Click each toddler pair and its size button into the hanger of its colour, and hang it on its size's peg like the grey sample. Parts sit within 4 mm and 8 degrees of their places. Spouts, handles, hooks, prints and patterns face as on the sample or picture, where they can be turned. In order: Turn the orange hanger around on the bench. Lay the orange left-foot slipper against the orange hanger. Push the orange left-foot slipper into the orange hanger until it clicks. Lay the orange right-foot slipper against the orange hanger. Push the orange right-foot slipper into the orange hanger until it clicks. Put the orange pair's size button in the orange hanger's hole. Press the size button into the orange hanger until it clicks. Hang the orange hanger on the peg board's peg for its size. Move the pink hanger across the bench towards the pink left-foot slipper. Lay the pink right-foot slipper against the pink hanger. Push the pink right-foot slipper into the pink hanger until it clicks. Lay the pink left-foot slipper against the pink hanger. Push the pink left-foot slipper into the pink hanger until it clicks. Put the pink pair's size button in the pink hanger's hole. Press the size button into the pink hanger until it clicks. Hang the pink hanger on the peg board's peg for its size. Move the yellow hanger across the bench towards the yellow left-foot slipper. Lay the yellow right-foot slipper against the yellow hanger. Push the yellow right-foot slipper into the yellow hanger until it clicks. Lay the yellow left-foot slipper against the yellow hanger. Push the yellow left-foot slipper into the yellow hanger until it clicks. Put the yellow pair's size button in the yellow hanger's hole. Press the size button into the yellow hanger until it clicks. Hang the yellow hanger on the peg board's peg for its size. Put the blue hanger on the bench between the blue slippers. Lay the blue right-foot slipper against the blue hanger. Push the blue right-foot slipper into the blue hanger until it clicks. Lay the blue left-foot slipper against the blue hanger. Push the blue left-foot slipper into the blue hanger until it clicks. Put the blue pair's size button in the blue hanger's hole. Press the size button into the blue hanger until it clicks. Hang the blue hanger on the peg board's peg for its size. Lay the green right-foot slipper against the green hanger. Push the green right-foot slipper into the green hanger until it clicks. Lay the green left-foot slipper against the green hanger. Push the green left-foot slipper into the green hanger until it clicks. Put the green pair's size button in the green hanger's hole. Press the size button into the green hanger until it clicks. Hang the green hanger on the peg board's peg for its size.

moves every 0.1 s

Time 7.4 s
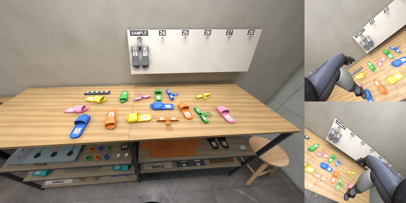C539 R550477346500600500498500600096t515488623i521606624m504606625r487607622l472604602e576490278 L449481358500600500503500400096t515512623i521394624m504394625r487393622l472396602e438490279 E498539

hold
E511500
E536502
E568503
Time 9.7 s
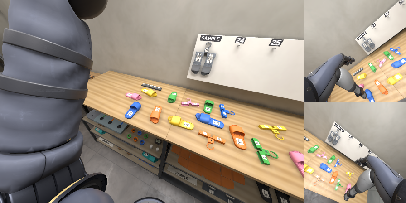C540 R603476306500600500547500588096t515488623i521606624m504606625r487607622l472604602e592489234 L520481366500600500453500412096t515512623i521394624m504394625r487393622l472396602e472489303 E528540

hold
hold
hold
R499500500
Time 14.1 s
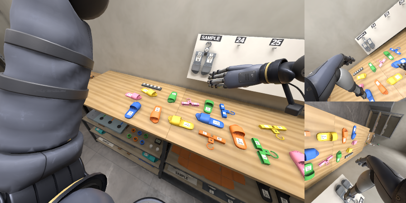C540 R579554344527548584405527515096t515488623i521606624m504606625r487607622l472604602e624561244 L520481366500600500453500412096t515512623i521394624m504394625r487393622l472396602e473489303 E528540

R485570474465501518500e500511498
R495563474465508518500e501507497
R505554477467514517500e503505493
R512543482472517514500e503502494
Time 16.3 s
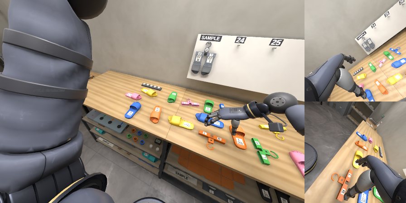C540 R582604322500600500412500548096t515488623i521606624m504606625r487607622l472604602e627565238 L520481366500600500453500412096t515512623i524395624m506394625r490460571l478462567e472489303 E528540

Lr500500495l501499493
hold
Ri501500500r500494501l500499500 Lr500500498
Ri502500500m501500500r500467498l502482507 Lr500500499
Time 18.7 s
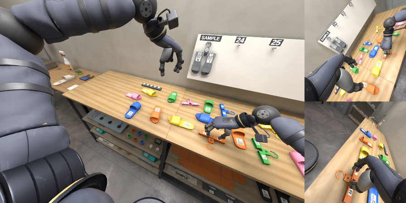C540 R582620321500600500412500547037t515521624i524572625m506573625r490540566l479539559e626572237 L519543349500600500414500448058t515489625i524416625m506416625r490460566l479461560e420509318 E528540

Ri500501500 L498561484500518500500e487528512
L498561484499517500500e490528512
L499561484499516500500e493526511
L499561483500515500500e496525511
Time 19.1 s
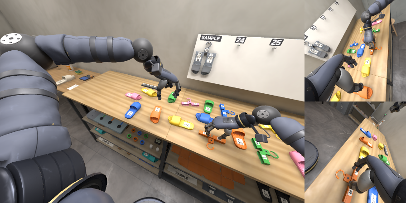C540 R582620321500600499412500547039t515520624i524574625m506574625r490540566l479539560e626572237 L518574341500600500403500476060t515490624i524416625m506416625r490460566l479461560e416521323 E528540

L498559483500514500500e498523510
L498553485500512500500e501520509
L499545488500509500500e502517508
L499533491500506499500e502513506
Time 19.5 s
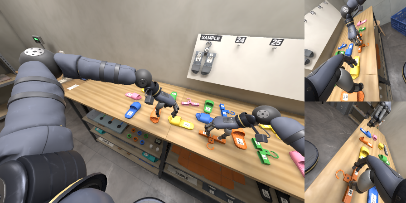C540 R582620321500600499412500547040t515520624i524574625m506574625r490540566l479539560e626572237 L517597335500600500400500493060t515490624i524416625m506416625r490460566l479461560e416530327 E528540

L499523494500503499500e501511504
L500511497500501500500e500509503
L500503499
hold
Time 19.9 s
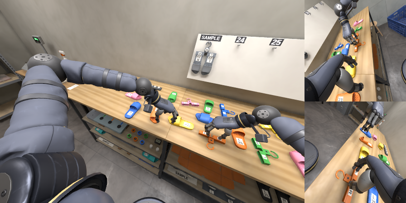C540 R582620321500600499412500547040t515520624i524574625m506574625r490540566l479539560e626572237 L517603333500600500400500496060t515490624i524416625m506416625r490460566l479461560e416533328 E528540

hold
R500509499
R501518499
R501522500
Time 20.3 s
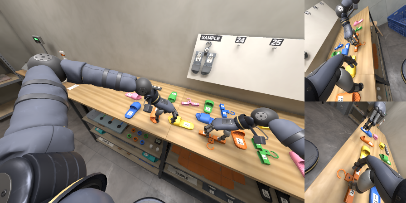C540 R582624321500600499412500547040t515520624i524574625m506574625r490540566l479539560e625574237 L517603333500600500400500496060t515490624i524416625m506416625r490460566l479461560e416533328 E528540

R501521500
R500518499
R499512500
hold
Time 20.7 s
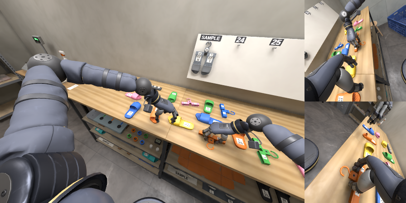C540 R582631321500600499412500547040t515520624i524574625m506574625r490540566l479539560e624578237 L517603333500600500400500496060t515490624i524416625m506416625r490460566l479461560e416533328 E528540

R500501500
hold
hold
R500500500t500504500i500496500m500496500
R500501500i500495500m500495500
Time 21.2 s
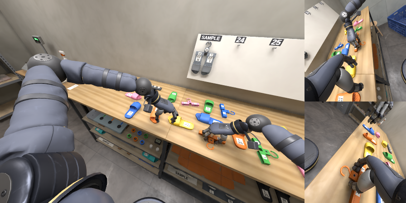C540 R582632321500600500412500547036t515521624i524572625m506572625r490540566l479539560e624578237 L517603333500600500400500496060t515490624i524416625m506416625r490460566l479461560e416533328 E528540

Rt500504500i500495500m500495500
Rt500503500i500495500m500495500
Rt500503500i500495500m500495500
Rt500503500i500495500m500495500
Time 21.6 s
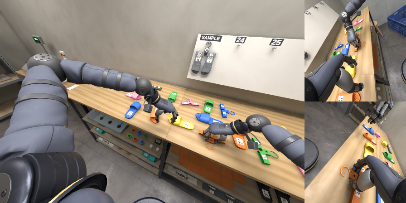C540 R582632321500600500412500547027t515525624i524566626m506566625r490540566l479539560e624578237 L517603333500600500400500496060t515490624i524416625m506416625r490460566l479461560e416533328 E528540

Rt500504500i500495500m500495500
R500499500500500499500t500501500i500499500m500499500
R500492500t500505499i499498499m500498499l500500499e502492500
R501481499t501510497i499496498m500497498r500500497l500500497e504488498
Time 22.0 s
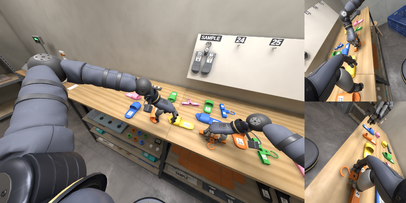C540 R582630321501600500412501547025t515525624i524565626m506565626r490540566l479539560e624577237 L517603333500600500400500496060t515490624i524416625m506416625r490460566l479461560e416533328 E528540

R501468498500503500500t501512497i499495498m500495498l501500497e505485498
R503461494500506500500r500500497e508482491
R512463479500515500500i499493499m500494498r499500497l501501497e516480468
R522469461500524500500
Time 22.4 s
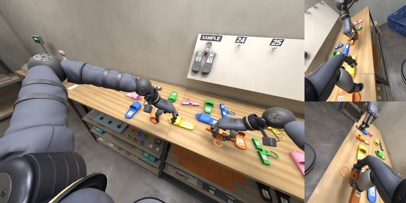C540 R586614314501600500421501561024t515526624i523565625m506565625r490540561l479540556e629569230 L517603333500600500400500496060t515490624i524416625m506416625r490460566l479461560e417533328 E528540

R527475451500530501500r500500497l500500498
R527477450500531501500r500501497l500500498
R524481456500527500500
R519485465500521500500i500494498r500501497l500501498
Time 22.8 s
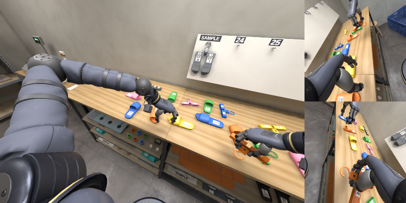C540 R597605295501600501453500588024t515526624i523564626m506564625r490541558l479540553e634562202 L517603333500600500400500496060t515490624i524416625m506416625r490460566l479461560e416533329 E528540

R514489475499514500500
R510492483499508500500
R506496491r499501499l500501499
R502499497
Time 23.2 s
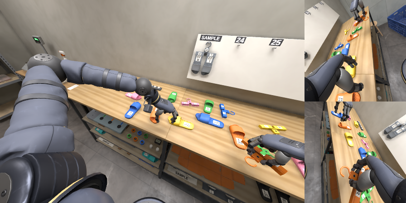C540 R601602288500600500462500593024t515526624i524564625m507564625r490542556l478541552e633559191 L517603333500600500400500496060t515490624i524416625m506416625r490460566l479461560e416533329 E528540

hold
hold
B500500502
B500500508
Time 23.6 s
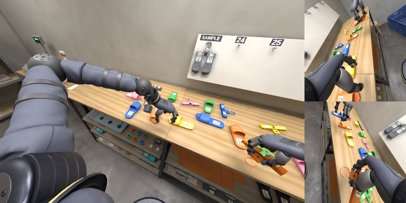C540 R601602288500600500462500593024t515526624i524564625m507564625r490542556l478542551e633559190 L517603333500600500400500496060t515490624i524416625m506416625r490460566l479461560e417533329 E528540

B500500517
B500500527
B500500536
R498500501 L498500500 B500500544
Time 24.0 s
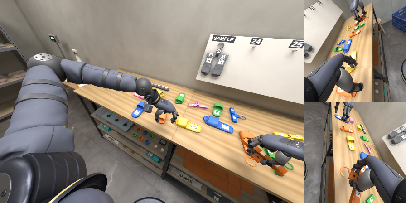C540 R601602288500600500462500593024t515526624i524564625m507564625r490542556l478542551e633559188 L517603333500600500400500496060t515490624i524416625m506416625r490460566l479461560e418533330 E528540

B500500551
L499500500 B500500558
B500500564
B500500569
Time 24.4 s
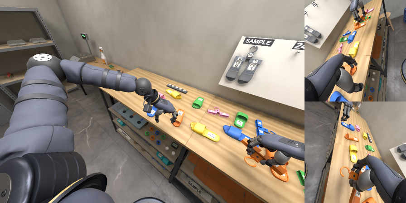C540 R600603288500600500462500593024t515526624i524564625m507564625r490542556l478542551e632560187 L517603333500600500400500496060t515490624i524416625m506416625r490460566l479461560e419533330 E528540

R499499501 L499500500 B500500573
B500500577
B500500580
B500500581
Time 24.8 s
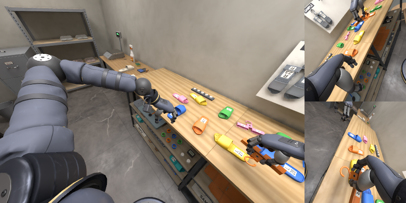C540 R600602289500600500462500593024t515526624i524564625m507564625r490542556l478542551e632560187 L517603333500600500400500496060t515490624i524416625m506416625r490460566l479461560e419534331 E528540

B500500581
B500500581
B500500580
B500500577
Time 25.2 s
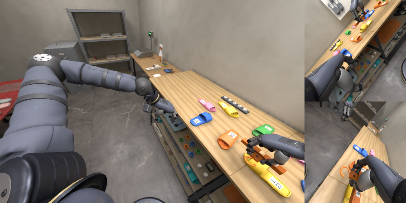C540 R600602289500600500462501593024t515526624i524564625m507564625r490542556l478542551e632560187 L517603333500600500400500496060t515490624i524416625m506416625r490460566l479461560e419534330 E528540

B500500573
B500500569
B500500563
R501500499 B500500557
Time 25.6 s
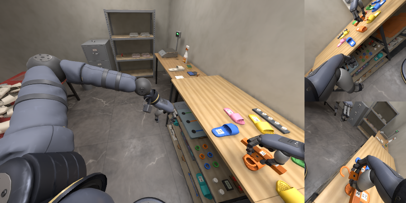C540 R600602289500600500462501593024t515526624i524564625m507564625r490542556l478542551e633560188 L517603333500600500400500496060t515490624i524416625m506416625r490460566l479461560e418534330 E528540

B500500550
B500500542
B500500533
L501500500 B500500525
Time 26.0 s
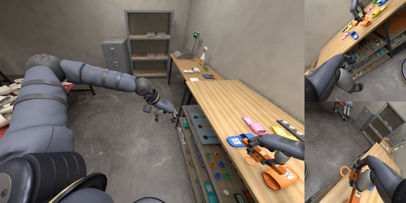C540 R601602289500600500462501593024t515526624i524564625m507564625r490542556l478542551e633560190 L517603333500600500400500496060t515490624i524416625m506416625r490460566l479461560e417534329 E528540

B500500517
R501500498 L502500499
L501500499 B505500501
Rt502511497r500501499 B516500499
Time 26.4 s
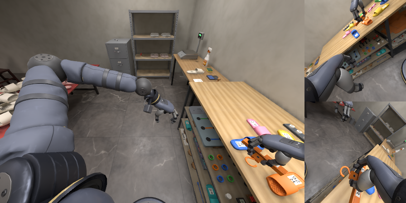C540 R601602288501600500462500593024t515526624i524564625m507564625r490542556l478542551e633560191 L517603333500600500400500496060t515490624i524416625m506416625r490460566l479461560e416534329 E528540

B529500500
B541500500
B550500500
B557500500
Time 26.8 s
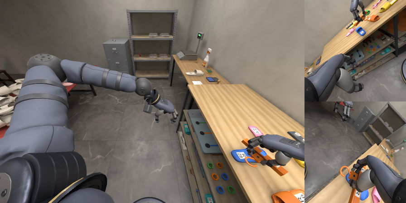C540 R601602288500600500462500593024t516526624i524564625m507564625r490543556l478542551e632559187 L517603333500600500400500496060t515490624i524416625m506416625r490460566l479461560e415533326 E528540

B561500500
B563500499
R500500501 B561500499
B556500500
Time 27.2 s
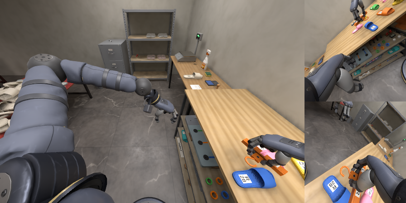C540 R601603288500600500462500593024t516526624i524564625m507564625r490543556l478542551e633559190 L517603333500600500400500496060t515490624i524416625m506416625r490460566l479461560e416533328 E528540

B549500500
B540500500
B528500500
B514500500
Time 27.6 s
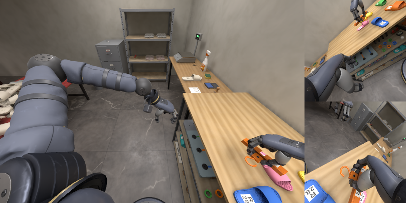C540 R601603288500600499462501593024t516526624i524564625m507564625r490543556l478542551e632559189 L517603333500600500400500496060t515490624i524416625m506416625r490460566l479461560e415533327 E528540

B504500498
B500500493
B499500485
B499500477
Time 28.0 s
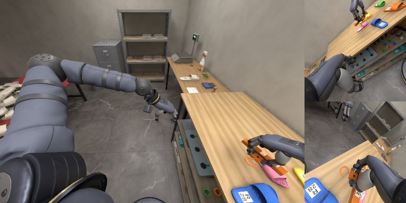C540 R601602288501600500462500593024t516526624i524564625m507564625r490543556l478542551e634560192 L517603333500600500400500496060t515490624i524416625m506416625r490460566l479461560e416534328 E528540

L502500501500501500500 B500500469
R501500499 B501500462
B500500455
L501500499 B500500448
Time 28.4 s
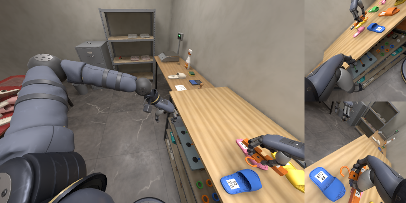C540 R601602288500600500462501593024t516526624i524564625m507564625r490543556l478542551e634559193 L517603333500600500400500497060t515490624i524416625m506416625r490460566l479461560e414534327 E528540

R500500499 B500500442
B500500437
B500500433
R500500499500501500500 B500500428
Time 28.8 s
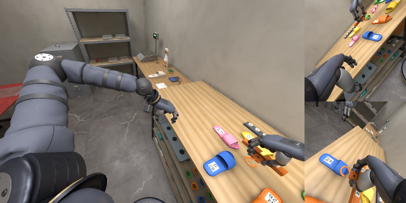C540 R601603288500600500462500593024t516526624i524564625m507564625r490543556l478542551e634559194 L517603333500600500400500497060t515490624i524416625m506416625r490460566l479461560e413534326 E528540

B500500424
B500500421
B500500419
B500500418
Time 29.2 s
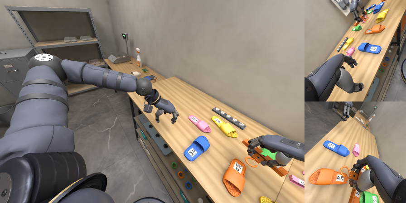C540 R601603288500600500463500593024t516526624i524564625m507564625r490543556l478542551e634559194 L517603333500600500400500497060t515490624i524416625m506416625r490460566l479461560e413534326 E528540

R500499499t500511498 B500500417
B500500417
B500500417
R500500500 B500500419
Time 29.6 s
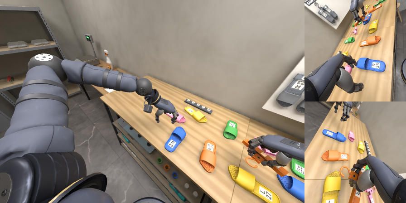C540 R601602288500600500463500593024t515526624i524564625m507564625r490543556l478542551e634559194 L517603333500600500400500497060t515490624i524416625m506416625r490460566l479461560e413534326 E528540

B500500422
B500500425
B500500428
B500500433
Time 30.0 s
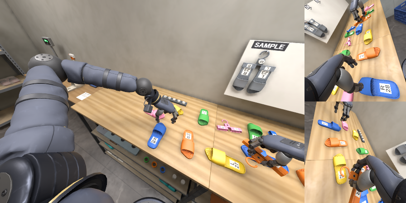C540 R601603288500600500463500593024t515526624i524564625m507564625r490543556l478542551e633559193 L517603333500600500400500497060t515490624i524416625m506416625r490460566l479461560e414534327 E528540

B500500438
B500500443
R499499501 B500500449
B500500456
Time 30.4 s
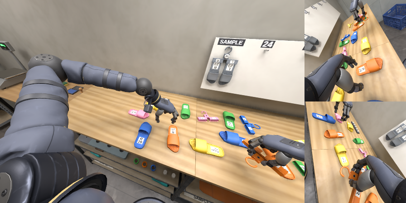C540 R601602288500600500463500593024t515526624i524564625m507564625r490543556l478542551e633559192 L517603333500600500400500497060t515490624i524416625m506416625r490460566l479461560e415534327 E528540

B500500464
L499500500 B500500471
B500500478
R499500501 B500500486
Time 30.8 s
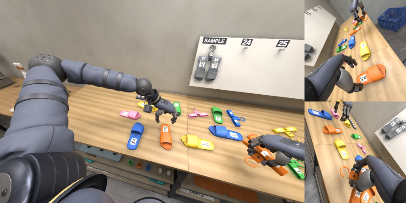C540 R601602288500600500463500593024t515526624i524564625m507564625r490543556l478542551e633559191 L517603333500600500400500497060t515490624i524416625m506416625r490460566l479461560e416534328 E528540

R499500501500499500500 L498500501 B500500494
hold
Rt502512497m499495498 L499500500
hold
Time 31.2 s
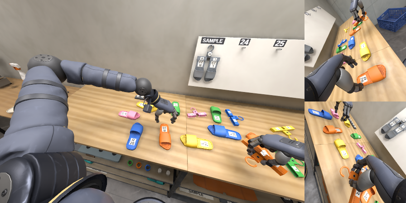C540 R601602288500600500462500593024t515526624i524564625m506564625r490543556l478542551e633560190 L517603333500600500400500497060t515490624i524416625m506416625r490460566l479461560e416534328 E528540

hold
hold
E494500
E474500
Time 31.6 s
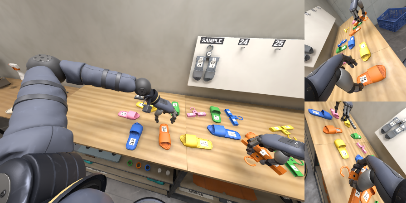C540 R600602290500600500461500592024t516526624i524564625m506564625r490543556l478542551e633560192 L515603333500600500400500496060t515490624i524416625m506416625r490460566l479461560e415534327 E527540

E442500
E412500
E395500
E398500
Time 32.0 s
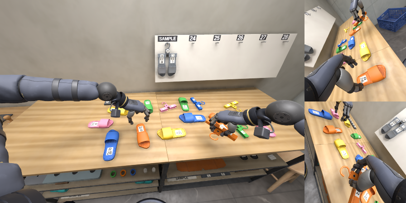C540 R571602321500600500431500572024t516526624i524564625m506564625r490543556l478542551e637560242 L477603332500600500408500461060t515490624i524416625m506416625r490460566l479461560e384534291 E507540

E421500
hold
hold
hold
